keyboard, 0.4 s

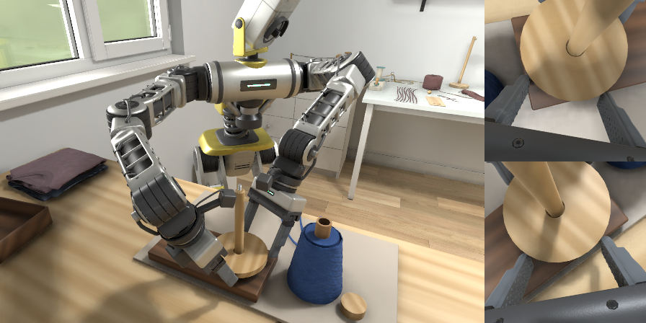R -42 437 423, 35 89 28, 64 0 -77, 80. L 42 437 492, -34 90 -28, -64 0 77, 80. Base. Camera 495, 1 46 89, 100 -2 0

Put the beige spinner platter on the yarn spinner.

R> f7 z20 L> f8 z20
